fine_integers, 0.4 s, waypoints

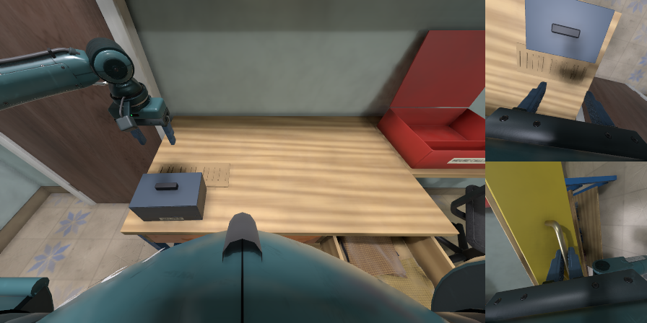R 28 -428 689, 84 1 -55, -55 1 -84, 10. L 471 239 975, 10 0 -99, 0 100 0, 73. Base. Head 0 49. Camera 107 0 1296, 66 0 -75, 0 -100 0
2761,-42754,68865,-16152,16196,-8656,984,47053,23860,97468,-19,30372,33,7316,0,0,0,-12,8511

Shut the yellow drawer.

19138,-42839,68864,-15998,16260,-8593,650,47070,23855,97460,-19,30375,31,7316,1,4,1,-2,8503
